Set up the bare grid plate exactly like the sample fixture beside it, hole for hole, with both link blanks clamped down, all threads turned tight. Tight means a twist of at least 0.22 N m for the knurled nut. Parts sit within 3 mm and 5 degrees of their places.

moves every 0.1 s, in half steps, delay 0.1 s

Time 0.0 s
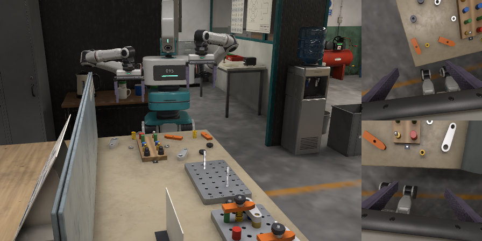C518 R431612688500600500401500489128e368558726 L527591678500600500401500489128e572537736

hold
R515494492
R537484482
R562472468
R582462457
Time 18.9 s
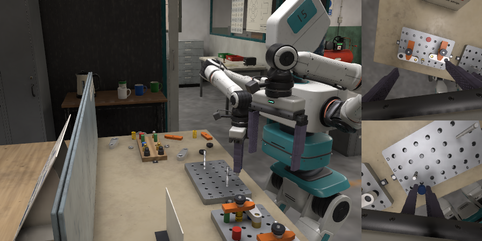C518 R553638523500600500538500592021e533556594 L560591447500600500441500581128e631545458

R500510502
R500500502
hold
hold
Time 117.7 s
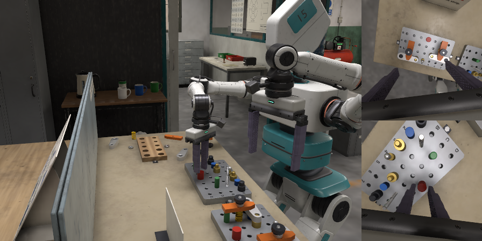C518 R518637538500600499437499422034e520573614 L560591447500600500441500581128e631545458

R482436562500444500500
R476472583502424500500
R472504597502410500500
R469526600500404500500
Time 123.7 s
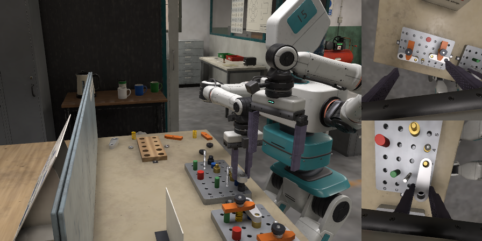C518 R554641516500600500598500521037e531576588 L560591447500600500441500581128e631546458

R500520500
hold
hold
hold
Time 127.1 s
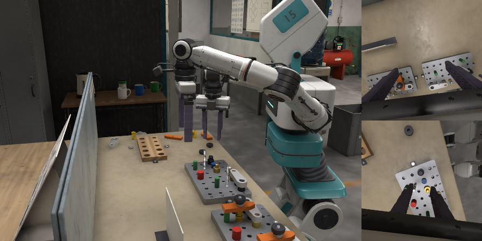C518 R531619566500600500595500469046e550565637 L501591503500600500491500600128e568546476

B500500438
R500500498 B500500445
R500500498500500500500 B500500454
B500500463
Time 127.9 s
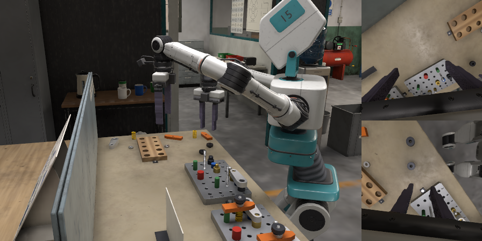C518 R531619594500600500583500444046e568565658 L484591542500600500519500598128e541546498

B473500500
B459500500
R505496497 B451500500
B451500500
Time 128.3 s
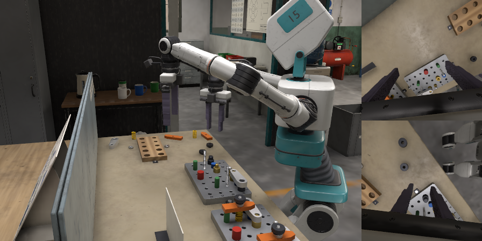C518 R540620591501600500583499444046e578565654 L494591539500600500519500598128e551546494

B459500499
B472500499
L496502501 B489500501
B500500508
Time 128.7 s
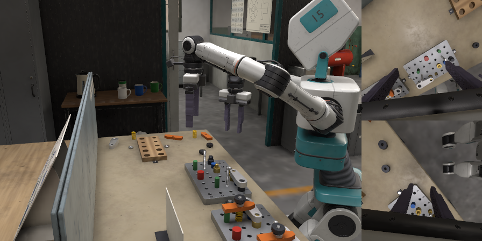C518 R558619584500600500583500444046e596565647 L512591532499600500519500598128e568546488

B503500519
B501500533
R505498497500498500500 L503498496 B500500546
R503500496 L503500496 B499500556
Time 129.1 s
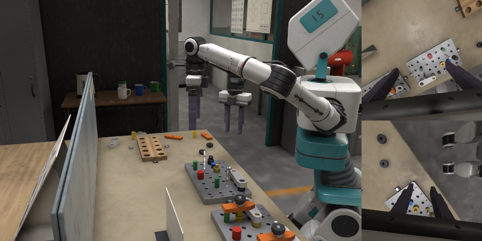C518 R557619579500600500586500448046e591565644 L513591524500600500513500599128e573546483

B499500564
L500500498 B500500570
B500500572
B500500572
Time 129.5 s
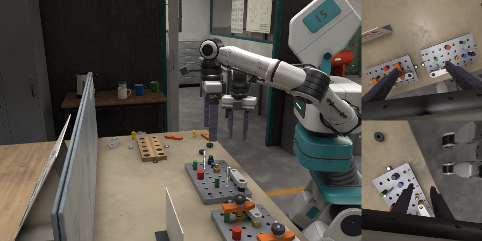C518 R558619558500600500594500466046e579565629 L526591496500600500494500600128e592546468

B500500569
B500500563
B500500554
B500500543
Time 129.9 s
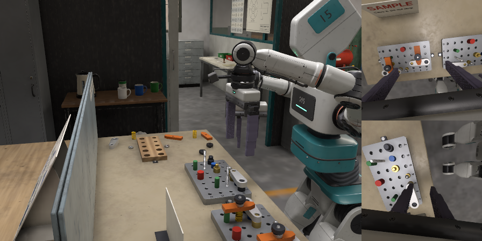C518 R563619537500600501599500487046e569565611 L545591470500600500473500596128e615546455

B500500531
B500500518
L498500502
R498500502 L497500504
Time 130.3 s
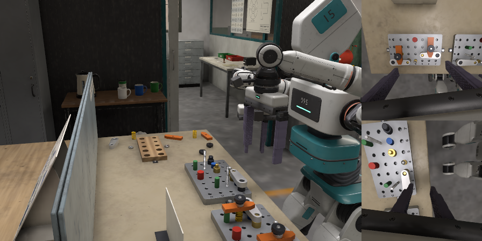C518 R568619527500600501600500497046e565565601 L556591458500600500463500593128e628546452

hold
hold
hold
R493490517500496500494 L500500500
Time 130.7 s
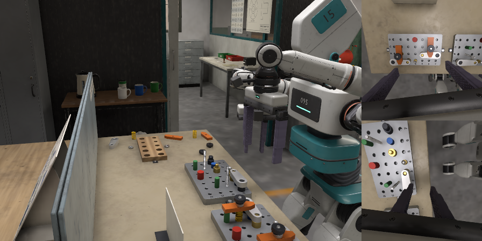C518 R567619528500600500600500497046e565565602 L555591459500600500463500593128e627546452

R485484540500490500500
R476492573500480500500
R467508600500474500500
R461518613500470498500
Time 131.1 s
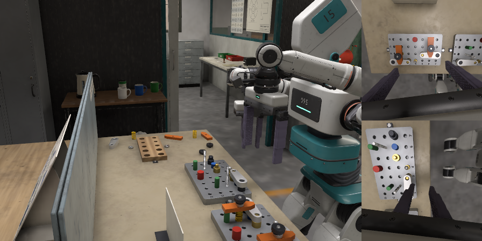C518 R564617536500600500600500506040e562565610 L556591459500600500463500593128e627546452

R460520617502468498500e490512612
R460520619502468498500e503500618
R462520619502470500500
R460520619502470500500
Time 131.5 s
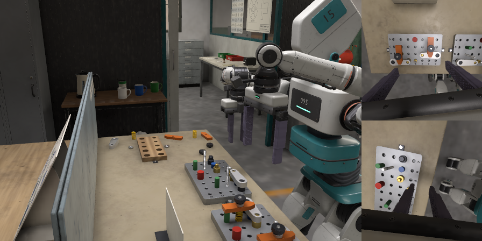C518 R555622562500600500596500529040e560567636 L555591459500600500463500593128e627546452

R460520619502468498500
R460520619502468498500
R460520619502468500500
R460520619502468500500
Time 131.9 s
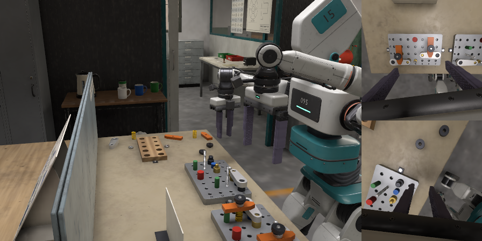C518 R546626588500600500586500551040e565573660 L555591459500600500463500593128e627546452

R460520617502470500500e548518579
R460520617502470500500e549510569
R460520617502468500500
R460520617502468500500
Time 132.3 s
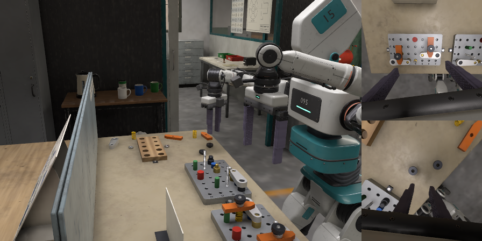C518 R537631615500600500572500570040e575578678 L556591459500600500463500593128e627546452

R460520619502468500500
R460520619502468500500
R460520617502468500500
R461520613500468500500
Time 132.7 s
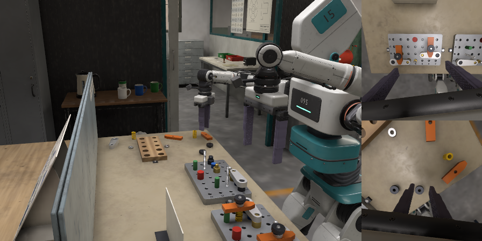C518 R529635641500600500553500585040e585581688 L556591459500600500463500593128e627546452

R462522607500470500500
R473526581502478502500
R482526550504486503500
R490516523
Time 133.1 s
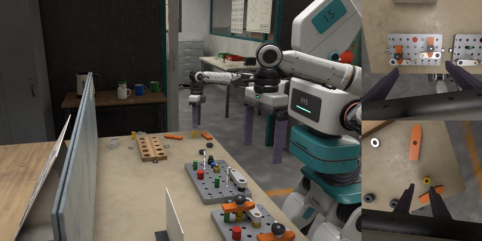C518 R521640663500600499534500594040e590583692 L555591459500600500463500593128e627546452

hold
hold
R500500498500500500500
R500504500
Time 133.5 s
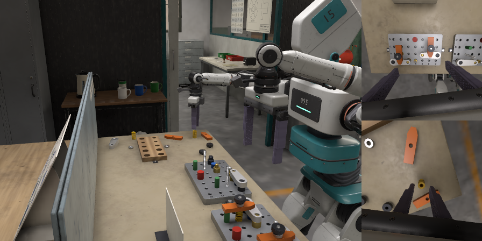C518 R520642666500600501531499595040e590584692 L556591459500600500463500593128e627546452

R496522499
R494542499
R496544499
R500534500500500500460
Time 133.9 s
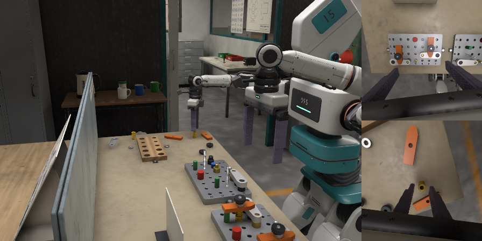C518 R519647666500600500531500595040e590585692 L556591459500600500463500593128e627546452

R502520500
R500506500
hold
hold
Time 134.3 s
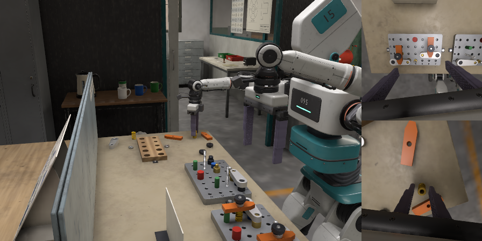C518 R519652666500600501531499595028e590586692 L556591459500600500463500593128e627546452

hold
R501496496
R503484480e498490500
R507470459500498500500e492486497
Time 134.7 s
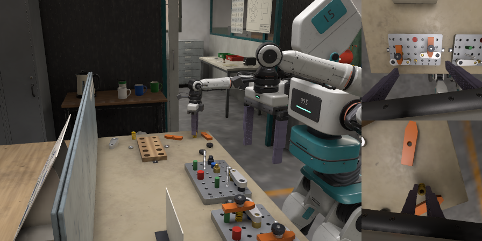C518 R519651665500600500531500595021e590586692 L555591459500600500463500593128e627546452

R510464425500496500500e486490488
R515470395500494500500e471492477
R518472379500492500500e464488470
R521474376498494500500
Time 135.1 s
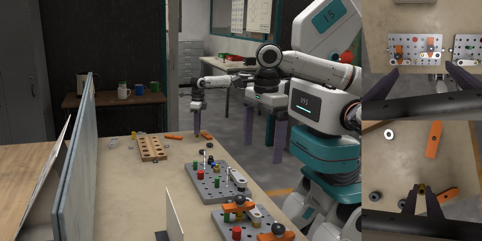C518 R523644643499600501527499596021e584583687 L555591459500600500463500593128e627546452

R521476376498494498500
R518476377498494498500
R518474377500494500500
R520474378500492502500
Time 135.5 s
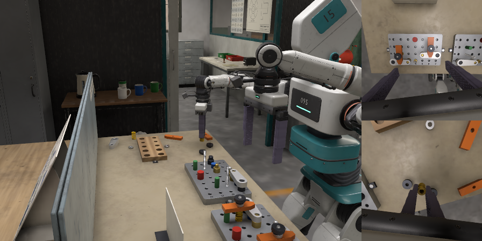C518 R527639620500600501523499597021e575581678 L555591459500600500463500593128e627546452

R521476376498492500500
R521476376498494500500
R518474377498494500500e460478408
R518474377498494500500e467476403
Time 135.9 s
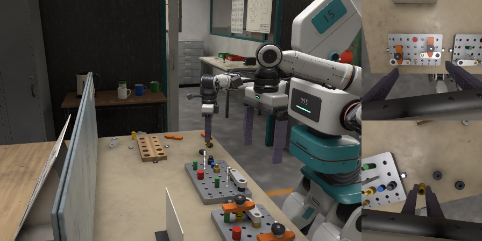C518 R532633589500600501517499598021e563577656 L555591459500600500463500593128e627546452

R518476377498494500500e474478398
R518476377500494502500
R521474376500494502500
R521474376498492502500
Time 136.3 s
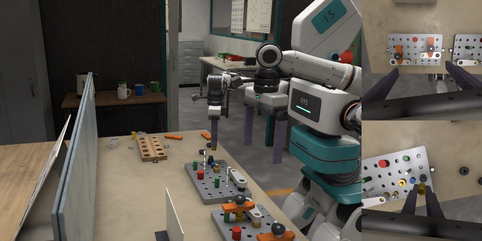C518 R536628565500600501513499599021e559574638 L555591459500600500463500593128e627546452

R518476377498492502500
R518476377498494502500
R518476379498494502500
R517480387498494502500
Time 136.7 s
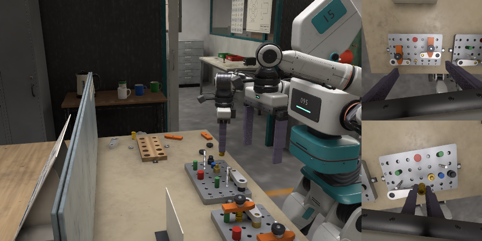C518 R540622537500600501508499600021e561570611 L555591459500600500463500593128e627546452

R512494415498496502500
R507508446498496502500
R500508476
R499504494
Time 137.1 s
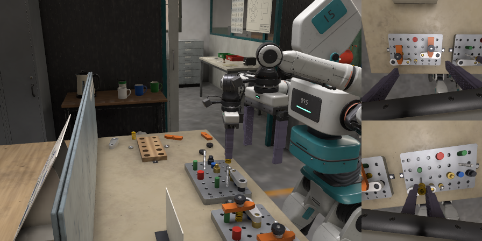C518 R543622521500600500505500600021e570568590 L556591459500600500463500593128e627546452

hold
hold
R498508502
R500516502
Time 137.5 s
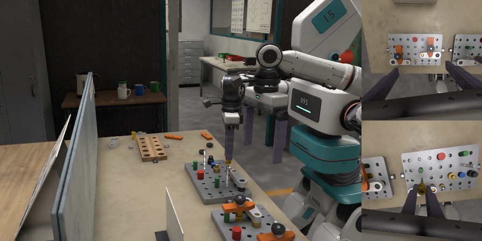C518 R543622521500600500505500600021e570569590 L556591459500600500463500593128e627546452

R500522500
R500526500
R500536500
R500546500
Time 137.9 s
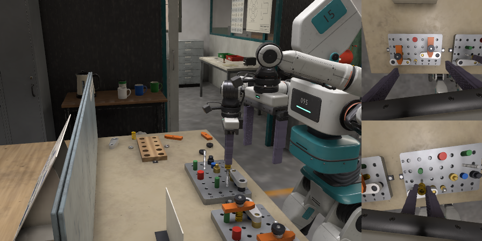C518 R543628521500600500505500600021e569571590 L556591459500600500463500593128e627546452

R500550500
R500552500
R500552500
R500548500
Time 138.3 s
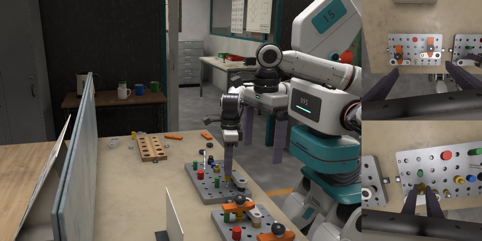C518 R543639521500600500505500600021e567577592 L556591459500600500463500593128e627546452

R500534500
R500520500
R500510500
hold
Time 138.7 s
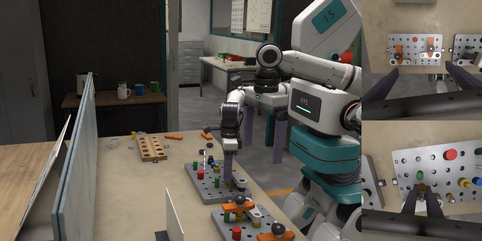C518 R543645521500600500505500600021e567581592 L556591459500600500463500593128e627546452

hold
R500504500502500500510
R500504500502500500509
R500504500500500500500
hold
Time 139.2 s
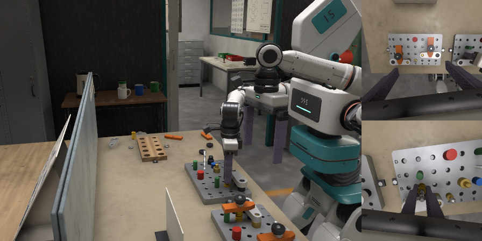C518 R543645521499600501505499600021e567581592 L556591459500600500463500593128e627546452

hold
hold
R500494500
R500470500
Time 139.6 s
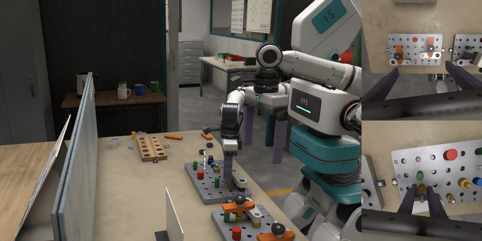C518 R543646521500600500505500600030e567581592 L556591459500600500463500593128e627546452

R500444500
R500424500
R499416504500502500518
R499434520500506500500
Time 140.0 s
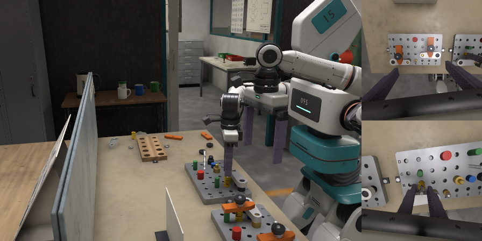C518 R543635521500600500505500600030e568575591 L556591459500600500463500593128e627546452

R499460544500510500500
R495488578500516500500
R492506608500524498500
R492516622500528498500
